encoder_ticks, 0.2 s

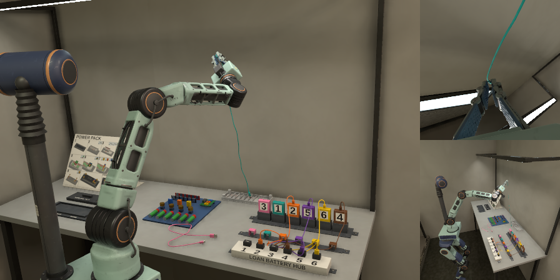R joints -9 26 -21 75 129 70 25, 724 149 1533, 58 71 41, -38 67 -64, 10. Torso joints 362. Base. Camera -588 -906 1644, 73 63 -26, 64 -77 -6
1948,2347,1810,2901,3519,2841,2332,10,362,0,0,2048

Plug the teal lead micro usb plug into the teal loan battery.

1951,2382,1814,2863,3556,2761,2321,0,362,0,0,2048
